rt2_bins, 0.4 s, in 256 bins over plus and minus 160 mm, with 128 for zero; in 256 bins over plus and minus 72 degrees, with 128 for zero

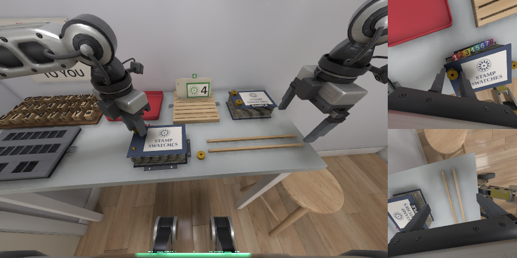R 363 -271 100, 0 0 -100, -100 -8 0, 110. L 359 160 72, 0 0 -100, -47 -88 0, 32. Base. Head 0 49. Camera 118 0 342, 66 0 -75, 0 -100 0

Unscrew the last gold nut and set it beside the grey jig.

0 128 128 128 128 128 128 0 128 128 128 128 128 85 182 128 128 128 128 128
